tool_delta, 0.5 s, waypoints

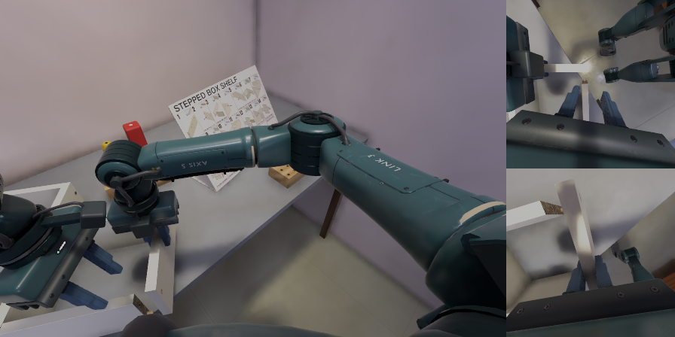R -197 448 269, 1 100 -2, 98 -1 21, 18. L -223 368 147, 27 96 0, -2 0 -100, 40. Base. Head -22 42. Camera 581, 0 67 74, 100 0 0

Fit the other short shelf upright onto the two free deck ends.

R498500535500500500482 L500500500499500500500 B500500500
